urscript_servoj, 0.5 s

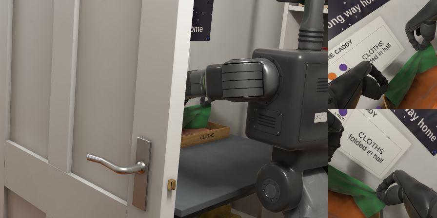R joints 47 23 -15 72 34 -44 -5, 721 -284 138, 51 8 -86, 85 14 51, 0, tips 15 37 125, 24 48 125, 8 49 125, -10 43 56, -22 42 50. L joints 79 -2 -90 59 12 -53 81, 687 -107 136, 50 -7 -86, -85 13 -51, 0, tips 16 -34 123, 23 -45 124, 6 -44 123, -10 -43 56, -22 -42 51. Torso joints 301. Base. Camera -890 1153 537, 78 -59 -20, -59 -80 8
servoj([0.8134, 0.4048, -0.2534, 1.2483, 0.5853, -0.7676, -0.0837]) # right
rq_move(255) # right
set_thumb([0.015, 0.037, 0.125]) # right
set_index([0.024, 0.048, 0.125]) # right
set_middle([0.008, 0.049, 0.125]) # right
set_ring([-0.010, 0.043, 0.056]) # right
set_little([-0.022, 0.042, 0.050]) # right
servoj([1.3863, -0.0352, -1.5730, 1.0244, 0.2176, -0.9304, 1.4078]) # left
rq_move(255) # left
set_thumb([0.016, -0.034, 0.123]) # left
set_index([0.023, -0.045, 0.124]) # left
set_middle([0.006, -0.044, 0.123]) # left
set_ring([-0.010, -0.043, 0.056]) # left
set_little([-0.022, -0.042, 0.051]) # left
set_torso([0.301])
set_base([0.000, 0.000, 0.0000])

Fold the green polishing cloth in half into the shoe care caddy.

servoj([0.9388, 0.4129, -0.2890, 1.0975, 0.8159, -0.7436, -0.3011]) # right
set_thumb([0.018, 0.063, 0.114]) # right
set_index([0.020, 0.038, 0.120]) # right
set_middle([0.005, 0.038, 0.119]) # right
set_ring([-0.011, 0.042, 0.056]) # right
servoj([1.4232, -0.0511, -1.5463, 0.9524, 0.2361, -0.8804, 1.3632]) # left
set_thumb([0.018, -0.054, 0.116]) # left
set_index([0.020, -0.036, 0.120]) # left
set_middle([0.005, -0.036, 0.119]) # left
set_base([0.000, 0.000, 0.0002])
